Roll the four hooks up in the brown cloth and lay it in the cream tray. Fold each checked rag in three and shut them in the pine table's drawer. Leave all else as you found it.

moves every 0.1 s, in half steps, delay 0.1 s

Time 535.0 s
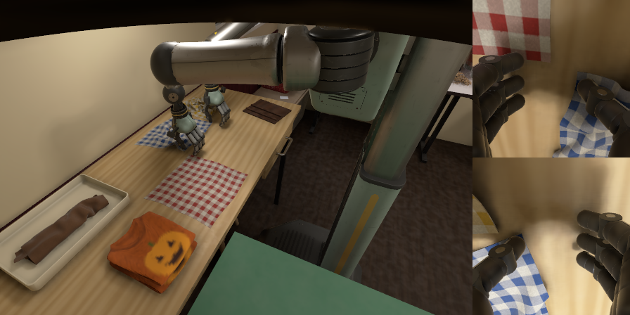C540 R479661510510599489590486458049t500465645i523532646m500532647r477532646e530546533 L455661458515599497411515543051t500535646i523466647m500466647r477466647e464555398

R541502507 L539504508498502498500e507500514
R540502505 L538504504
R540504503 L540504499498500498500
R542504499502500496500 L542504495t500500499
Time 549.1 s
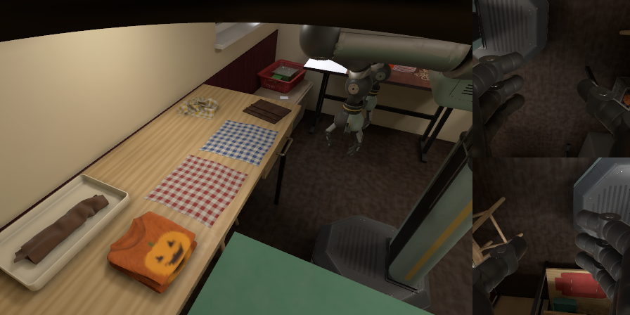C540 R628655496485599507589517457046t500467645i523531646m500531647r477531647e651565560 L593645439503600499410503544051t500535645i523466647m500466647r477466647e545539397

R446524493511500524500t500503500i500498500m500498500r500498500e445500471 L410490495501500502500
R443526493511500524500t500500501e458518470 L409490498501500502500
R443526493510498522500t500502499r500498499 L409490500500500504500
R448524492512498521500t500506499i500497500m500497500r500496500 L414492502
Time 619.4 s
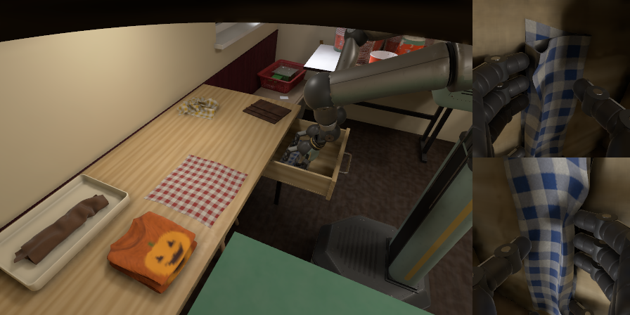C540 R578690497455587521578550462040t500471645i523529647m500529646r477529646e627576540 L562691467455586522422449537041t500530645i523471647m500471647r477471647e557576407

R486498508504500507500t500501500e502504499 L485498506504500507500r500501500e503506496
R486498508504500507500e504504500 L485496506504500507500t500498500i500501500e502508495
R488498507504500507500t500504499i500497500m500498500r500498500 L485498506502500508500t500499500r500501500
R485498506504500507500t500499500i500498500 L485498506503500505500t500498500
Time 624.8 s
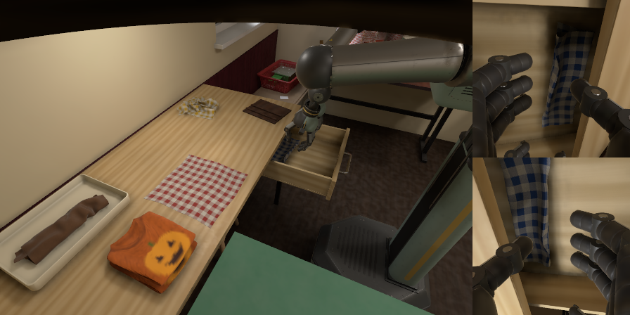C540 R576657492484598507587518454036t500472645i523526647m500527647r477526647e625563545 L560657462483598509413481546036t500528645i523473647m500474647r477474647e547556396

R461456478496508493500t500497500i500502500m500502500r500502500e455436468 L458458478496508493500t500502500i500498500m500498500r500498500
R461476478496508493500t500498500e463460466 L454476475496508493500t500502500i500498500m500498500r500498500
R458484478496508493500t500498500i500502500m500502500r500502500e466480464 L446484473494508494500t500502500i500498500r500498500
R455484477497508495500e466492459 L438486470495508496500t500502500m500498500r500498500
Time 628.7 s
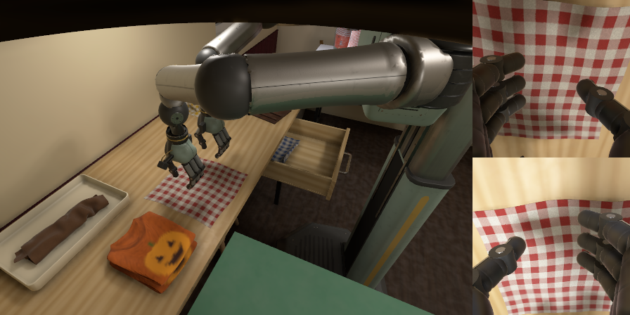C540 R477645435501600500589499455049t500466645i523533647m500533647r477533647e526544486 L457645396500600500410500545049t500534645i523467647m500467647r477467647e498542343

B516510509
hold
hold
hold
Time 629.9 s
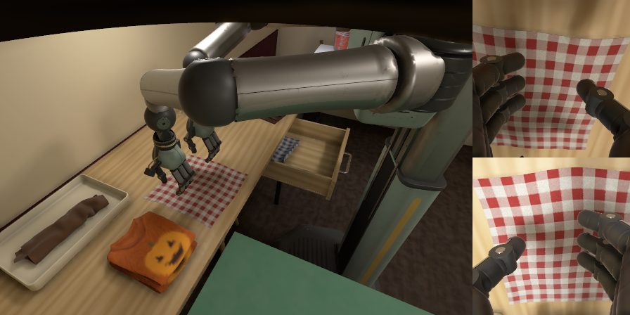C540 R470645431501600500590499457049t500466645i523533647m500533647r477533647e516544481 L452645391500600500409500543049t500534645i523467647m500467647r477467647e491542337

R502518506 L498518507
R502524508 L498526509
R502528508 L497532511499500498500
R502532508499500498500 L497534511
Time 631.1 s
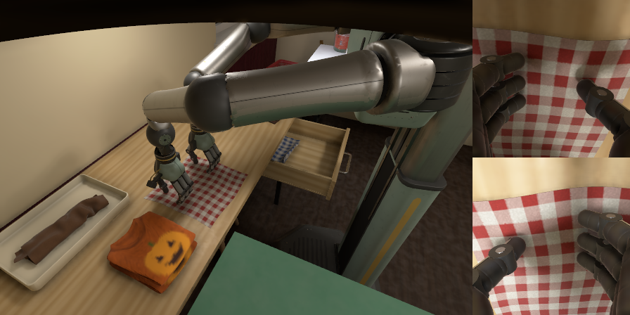C540 R470660434502600499590498456049t500466645i523533647m500533647r477533647e517554479 L449661396502600499410502543049t500534645i523467647m500467647r477467647e491553349

hold
R502502501 L502502501
R502504501 L502506501
R502506499 L502508499
R502506499 L502508499
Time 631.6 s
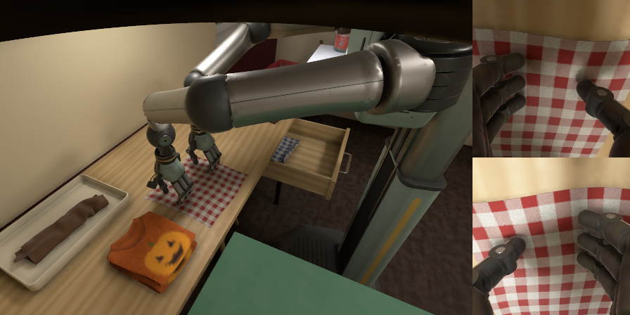C540 R470661434502600499590498456049t500466645i523533647m500533647r477533647e517554479 L449662396502600499410502543049t500534645i523467647m500467647r477467647e491553349

hold
hold
R502502501
Rt500501500i500498500m500498500r500499500 Lt500499500i500502500m500502500r500502500
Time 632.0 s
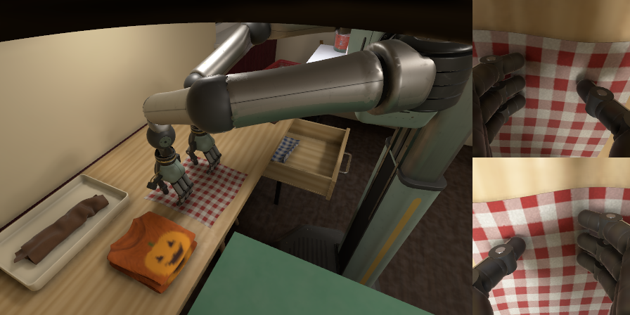C540 R470662434502600499590498456049t500466645i523533647m500533647r477533647e517555478 L449663396502600499410502543049t500534645i523467647m500467647r477467647e491554350

Rt500504500r500498500 L504502501500500500500t500496500
R502502501499500498500t500508498i500496499m500496499r500496499 Lt500492499i500504500m500504500r500504500
Rt500512498i500494499m500494499r500494499 L502502499500500500500t500488498i500506499m500506499r500506499
Rt500511498i500494499m500494499r500494499 L502502499499500498500t500489498i500506499m500506499r500507499
R504502501t500509498i500494499m500494499r500494499 Lt500491498i500507499m500507499r500507499
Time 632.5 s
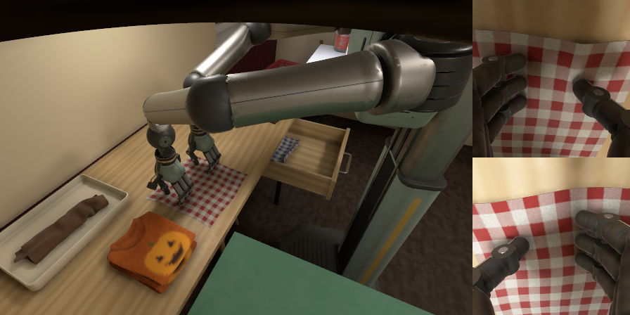C540 R470662434503600499590497456038t500473643i523529646m500529646r477529646e517555478 L449663396503600499410503544038t500527644i523471646m500471646r477471646e491554350

Rt500507499i500494500m500494500r500494500 L502502501t500493498i500506499m500506499r500506499
R502500501498500499500t500506499i500495500m500495500r500495500 Lt500494499i500506500m500506500r500505500
Ri500495500m500495500r500495500 Li500505500r500505500
R501502504t500504500i500495500m500495500r500495500 L502502499499500498500t500496500i500504500m500504500r500504500
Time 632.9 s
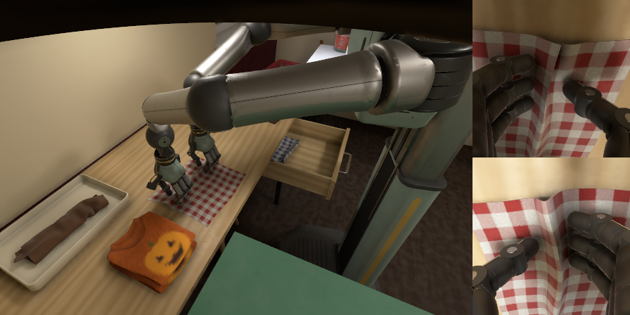C540 R470662434503600498590496456026t500480642i523523646m500523646r477523645e517555478 L449663396503600499410504544025t500519642i523477645m500477645r477477645e491554351

Rt500504500r500496500 Lt500496500i500504500m500504500r500504500
R501502502500500500500t500504500i500496500m500496500r500496500 Lt500496500i500504500m500504500r500504500
Rt500504500i500496500m500496500r500496500 Li500504500m500504500r500504500
R502502501499500498500t500504500i500496500m500496500r500496500 L502502501498500501500t500496500i500504500m500504500r500504500
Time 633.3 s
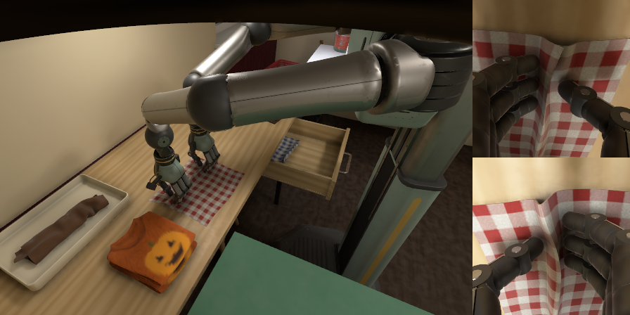C540 R470662434504600498590495456016t500485642i523518645m500518645r477518645e517555478 L449663396504600498410505544015t500515642i523482645m500482645r477482645e491554352

Ri500496500m500496500r500496500 Lr500504500
Rt500504499i500496499m500496499 L502502501499500498500t500496499i500503500m500503500
Rr500497500 Li500503500m500503500r500503500
R501502502500500500500t500504500i500497500m500497500r500497500 Lt500497499i500503500m500503500r500503500
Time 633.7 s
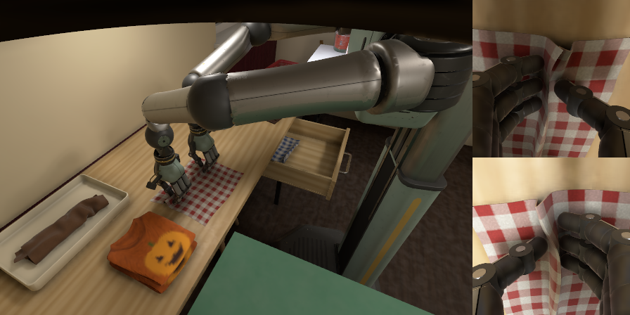C540 R470662434505600497590494456009t500488642i523514645m500515645r477515645e517555478 L449663396505600497410506544009t500512642i523485645m500485645r477485645e491554353

Rt500503500r500497500 Lt500497500i500503500m500503500r500503500
Ri500498500m500498500
R502502501500500500500t500503500i500497500m500497500r500497500 Lt500497500i500502500m500502500r500502500
R502502501499500498500m500497500 L500504500499500498500i500503500m500503500r500503500
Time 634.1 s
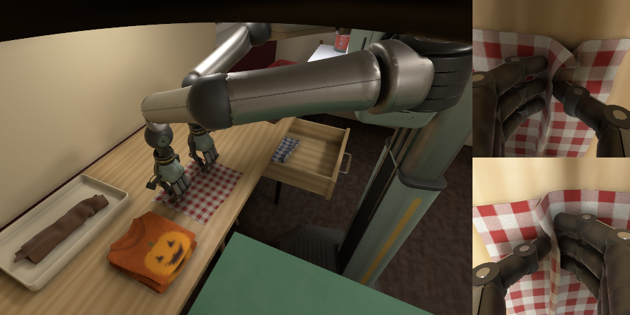C540 R470662434505600497590494456003t500491642i523512645m500512645r477512645e517556477 L449663396505600497410506544003t500509641i523488645m500488645r477488645e491554353

R501502504t500503499i500497500r500497500
Rt500503499i500497500m500497500r500497500 Lt500498500m500503500
Lt500497499i500502500r500502500
Rt500503499m500496500 L502504501498500501500m500503500r500502500
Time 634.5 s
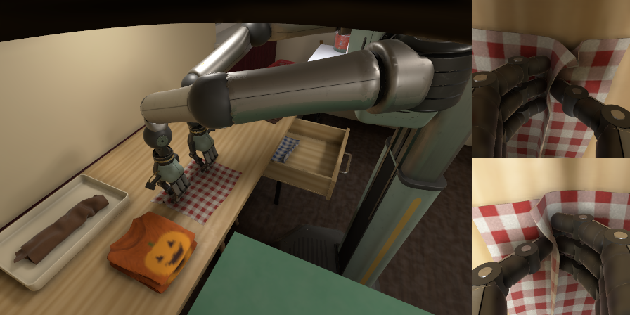C540 R470662434506600496590493457000t500493642i523509645m500510645r477509645e517556477 L449663396506600497410507544001t500508642i523490645m500489645r477490645e491555354

R501504502499500498500i500498500r500498500 Li500502500
Rt500504499 L502504499499500498500t500496499m500504500r500502500
Lm500504499
R502504501m500496499 Li500501500
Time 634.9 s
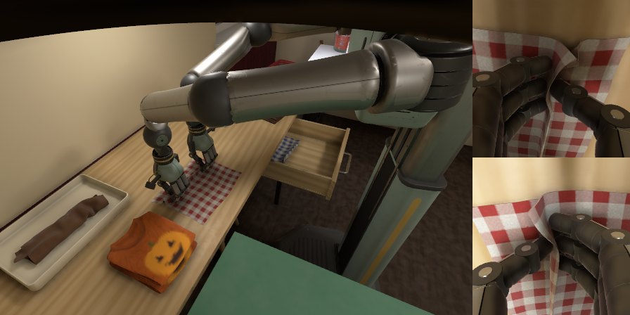C540 R470662434507600496590492457000t500493642i523507645m500510645r477508645e517556476 L449663396507600496410508544000t500507642i523492645m500489645r477491645e491555355

Rt500505498m500495499r500498499 Li500501500m500504499r500502500
Ri500499499
Lt500496498m500505499
Ri500499500r500498500 Li500501500r500502499
Lt500495498
R502502501 L502502499501498502500i500501500
R504494501503500503500 L504494499501498504500
R504484501i500499500 L504484499501500504500
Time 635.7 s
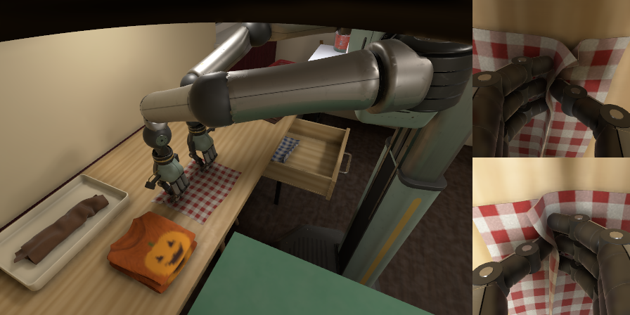C540 R470662434507600496590492457000t500493642i523506645m500510646r477507645e517555477 L449663396507600497410508543000t500507642i523493645m500489646r477492645e491554354

R506474500501500504500 L506472498501500504500i500501500r500502500
R506468500501500504500 L506466498501500504500
R508468500501500504500t500505498m500494498 L508466498503500503500
R508466500501500504500 L507464496503500503500t500495498m500506498
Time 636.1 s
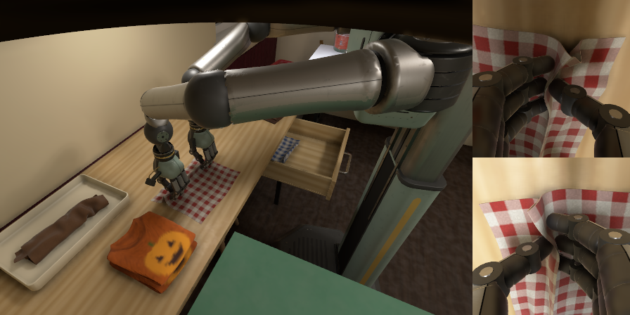C540 R471657434504600498590495457000t500493642i523505645m500510646r477506645e516551481 L449658396504600498410505543000t500507642i523494645m500489646r477493645e491550348

R508464498503500503500 L507462496501500504500r500502499
R510460497503500503500r500498499 L509458495499500504500
R514456496503500503500 L513454494501500504500
R514450496503500503500e497466503 L514450492502500506500
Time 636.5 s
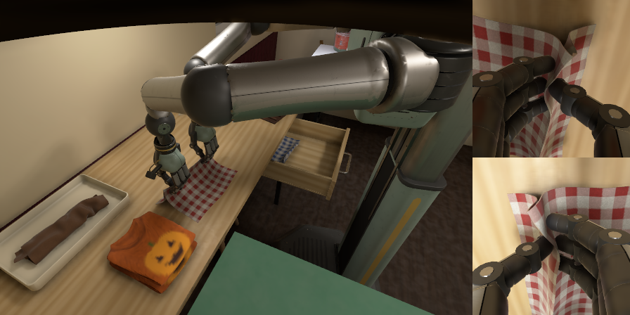C540 R472650433502600499590498457000t500493642i523505645m500510646r477506645e516548483 L451651395501600499410502543000t500506642i523494645m500489646r477494645e491547344

R514450496503500503500e498454501 L516450491
R515450496503500503500e499448498 L518450491501500504500e504466476
R517452495503500503500e501456498 L519452493501500504500e504456484
R518450497503500503500e503454497 L521450492499500504500e504454484
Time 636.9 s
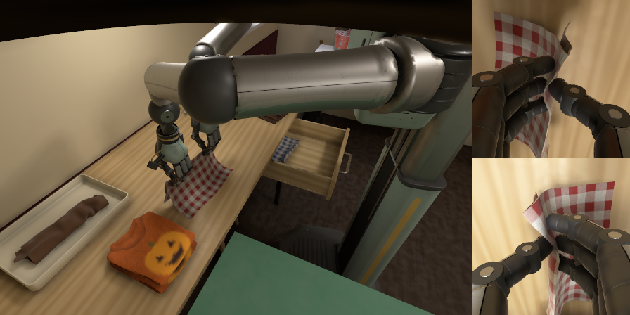C540 R474640432499600502590502457000t500493642i523505645m500510646r477506645e516538484 L454640394498600500410498543000t500506642i523494645m500489646r477494645e492540337

R520452499503498503500e504454499 L526452495499498504500e507466481
R521450502503496503500e507454502 L528450497501496504500e507466481
R526452505503494503500e509452504 L531452498501494504500e508458485
R529456507503496503500e511450503 L534456501501494504500e508462492
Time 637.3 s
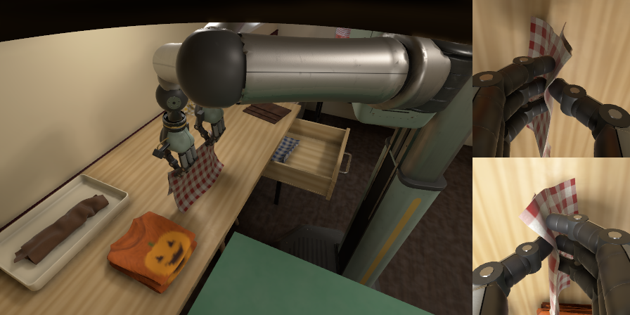C540 R478629431496600504591506458000t500493642i523505645m500510646r477506645e518527485 L458630393494600500409495542000t500506642i523494645m500489646r477494645e493531332

R530464511504496501500 L536464505501496504500
R529474515504494501500 L538474508499496504500
R526486520502494501500 L537484513499494502500e501476512
R528492528500494500500 L539492522500492500500e499474521
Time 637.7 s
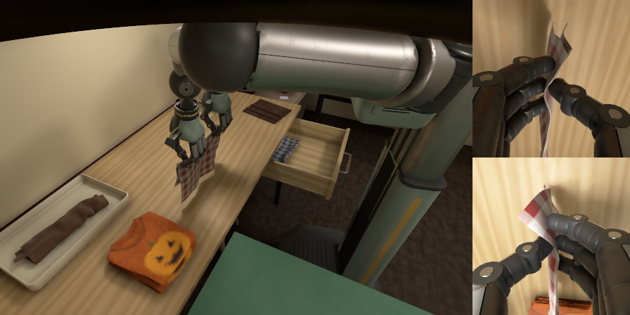C540 R484621434493600507592509463000t500493642i523505645m500510646r477506645e520518488 L466621394490600501408491538000t500506642i523494645m500489646r477494645e495523329

R533494537500494500500 L543494530500492500500e497484526
R535496544500494500500 L549496536500494500500
R536496548500492500500 L551494542500494500500
R539496552500492500500 L552496546500494500500e492494548
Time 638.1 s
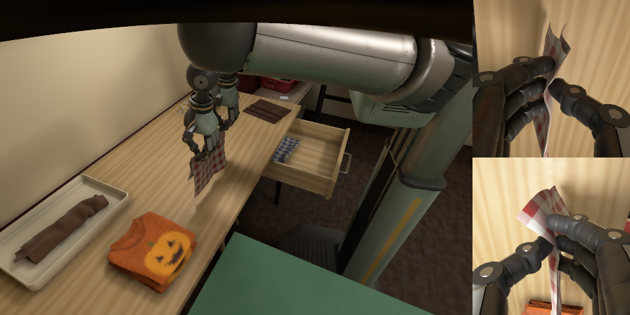C540 R490620440492599507594509466000t500493642i523505645m500510646r477506645e523516495 L474620399490599500406490534000t500506642i523494645m500489646r477494645e495520333

R538496554500494500500 L550498548500494500500e497478557
R539496558500494500500 L552498552500492500500e498478561
R538496556500494500500 L551496550500492500500
R535496553500494500500 L549496549500492500500
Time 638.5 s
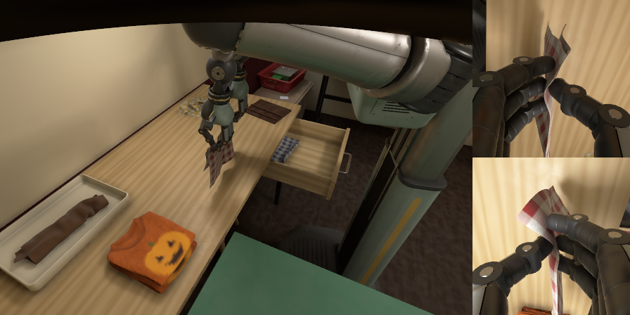C540 R498619452492599506595510472000t500493642i523505645m500510646r477506645e529515508 L485620410489599500405490529000t500506642i523494645m500489646r477494645e494517344

R532496549500492500500 L545498544500494500500
R529498544502492499500 L542500538500494500500
R525498537502494501500 L536500534500492500500e502496545
R519498526501496502500 L527498524500494500500e506486538
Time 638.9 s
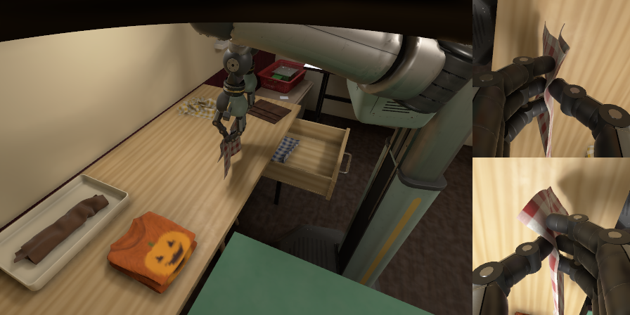C540 R505619463491599505597510478000t500493642i523505645m500510646r477506645e537514520 L495619421489599499403490523000t500506642i523494645m500489646r477494645e494516358

R510498514500498500500 L515498510
R503498503
hold
hold
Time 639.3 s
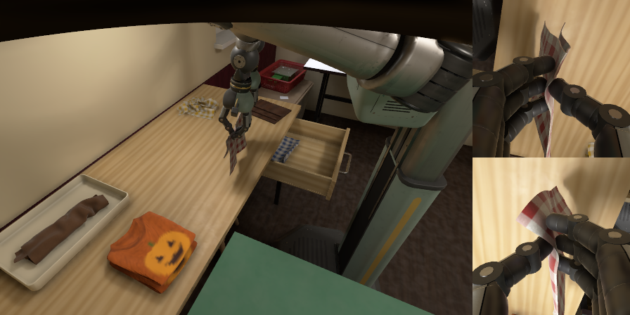C540 R507618466490599505597510479000t500493642i523505645m500510646r477506645e539514522 L498619424489599499403489521000t500506642i523494645m500489646r477494645e494514360

hold
hold
hold
hold
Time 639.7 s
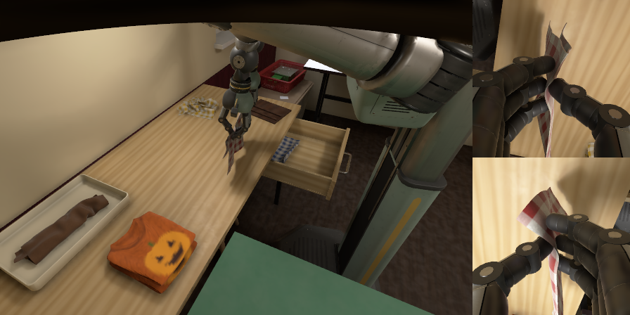C540 R507618466491599505597510479000t500493642i523505645m500510646r477506645e539514522 L498619424489599499403489521000t500506642i523494645m500489646r477494645e494514360

hold
hold
hold
hold
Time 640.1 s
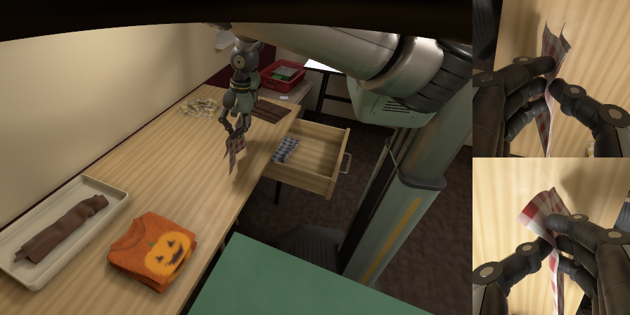C540 R507618466491599505597510479000t500493642i523505645m500510646r477506645e539514522 L497619423489599499403489521000t500506642i523494645m500489646r477494645e494514360

hold
hold
hold
hold
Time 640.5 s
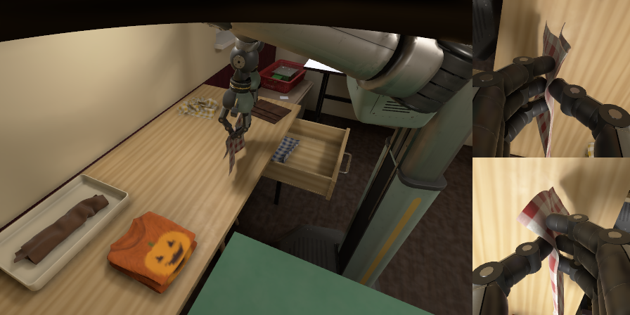C540 R507618466491599505597510479000t500493642i523505645m500510646r477506645e539514522 L498619424489599499403489521000t500506642i523494645m500489646r477494645e494514360

hold
hold
hold
hold
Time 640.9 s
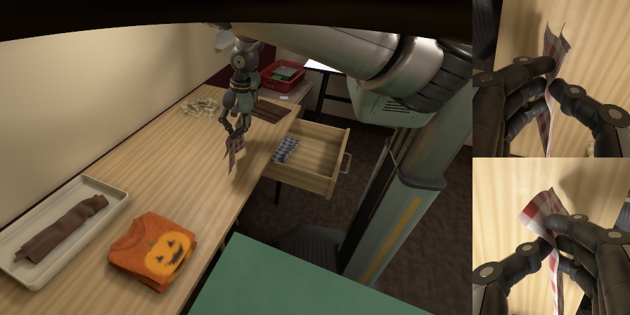C540 R507618466491599505597510479000t500493642i523505645m500510646r477506645e539514522 L498619423489599499403489521000t500506642i523494645m500489646r477494645e494514360

hold
hold
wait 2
B497498498
B490493494
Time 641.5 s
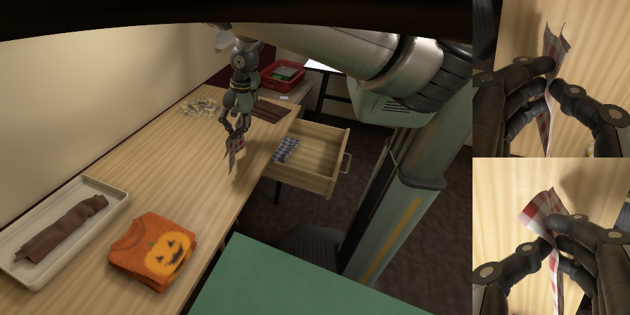C540 R507618466491599505597510479000t500493642i523505645m500510646r477506645e539514522 L498619423489599499403489521000t500506642i523494645m500489646r477494645e494514360

B479486488
B469479481
B461474476
B455470472
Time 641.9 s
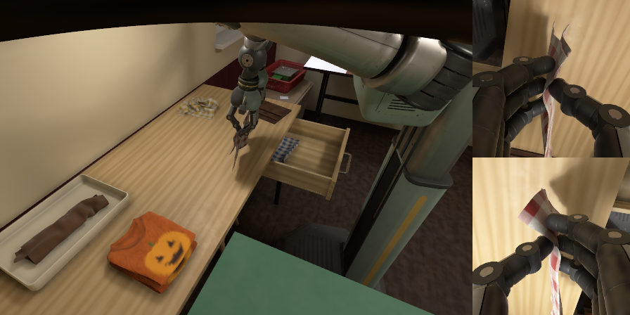C540 R517619472491599506596510476000t500493642i523505645m500510646r477506645e552514528 L506619430489599500404490525000t500506642i523494645m500489646r477494645e502514368

B450467470
B447465468
B447465468
B450467469
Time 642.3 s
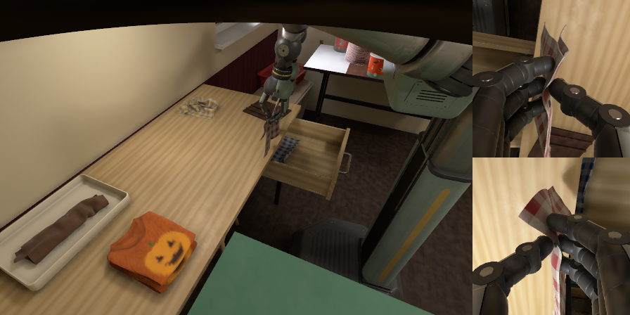C540 R549619490491599506594510467000t500493642i523505645m500510646r477506645e588514541 L534619449489599501406489534000t500506642i523494645m500489646r477494645e523514386

B452469471
B460474475
B468479480
B477484486
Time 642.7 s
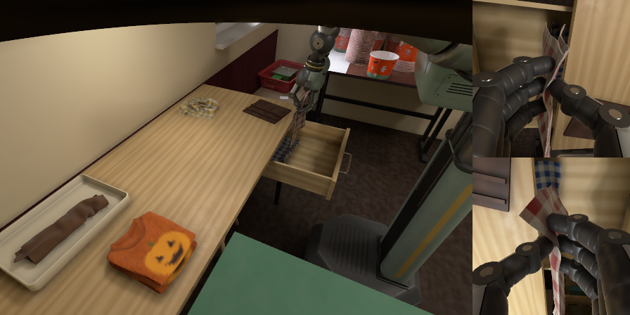C540 R580618503491599507591511459000t500493642i523505645m500510646r477506645e622514551 L562619464489599501410489542000t500506642i523494645m500489646r477494645e544514402

B487491492
hold
hold
hold
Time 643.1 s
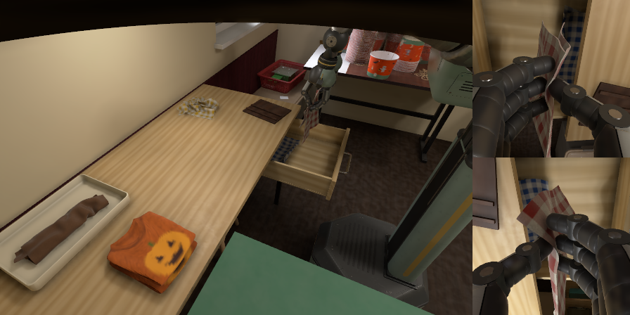C540 R590618507492599507589511456000t500493642i523505645m500510646r477506645e633515553 L570619468489599502411489544000t500506642i523494645m500489646r477494645e552515406

hold
hold
hold
hold
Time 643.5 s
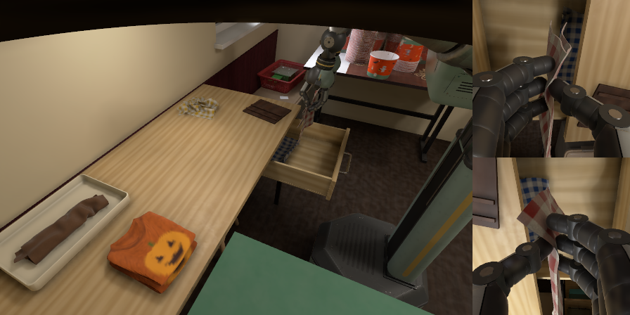C540 R589618506492599507589510457000t500493642i523505645m500510646r477506645e633514553 L570619467489599502411489544000t500506642i523494645m500489646r477494645e551514407

hold
hold
hold
R503498498 L503498498
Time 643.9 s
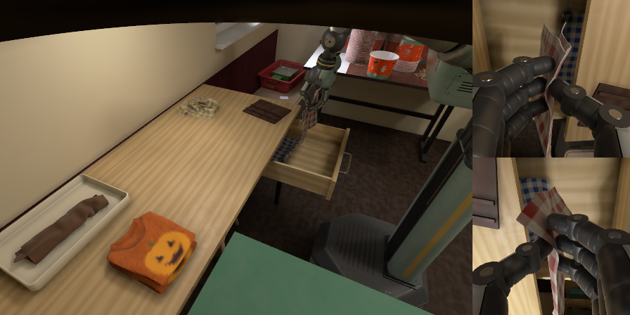C540 R589619506492599507589510456000t500493642i523505645m500510646r477506645e633514553 L569619467489599502411489544000t500506642i523494645m500489646r477494645e551514407

hold
hold
hold
hold
